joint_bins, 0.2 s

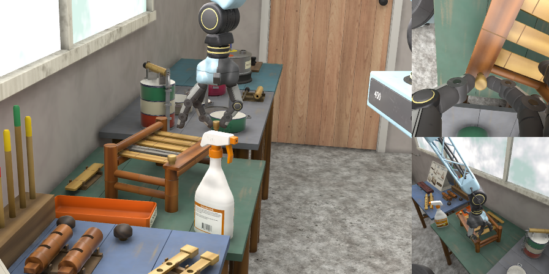R joints 48 40 1 113 -3 27 -33, 466 -441 158, -1 0 -100, 98 -21 -1, 14, tips 0 -19 175, 30 94 176, 0 18 178, -30 94 176. Torso joints 469. Camera 698 1229 654, -12 -94 -31, -99 11 3

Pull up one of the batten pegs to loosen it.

142 128 145 128 106 129 78 0 128 128 128 128 128 128 128 128 128 128 128 128 128
